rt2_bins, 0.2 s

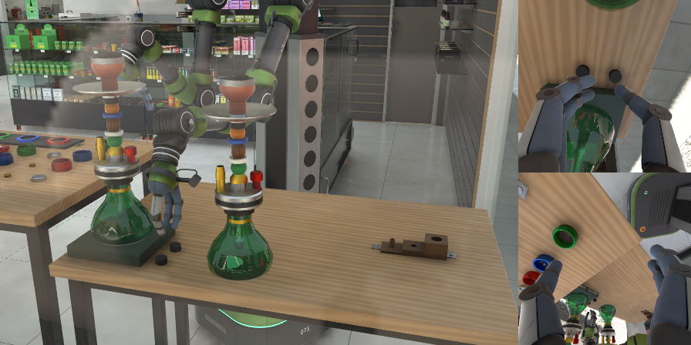R 466 -123 942, 2 17 -98, -100 9 0, 126, tips 0 -72 145, 12 71 146, -12 71 147. L 677 457 785, 1 0 -100, 82 57 1, 28, tips 0 23 146, 12 -22 146, -12 -22 147. Base. Camera 1227 1457 1277, -61 -73 -31, -77 64 0

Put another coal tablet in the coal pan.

0 128 128 128 128 128 128 0 128 128 128 128 128 128 128 128 128 135 131 119 128 130 126 199 128 128 128 128 128 128 128 128 128 128 128 128
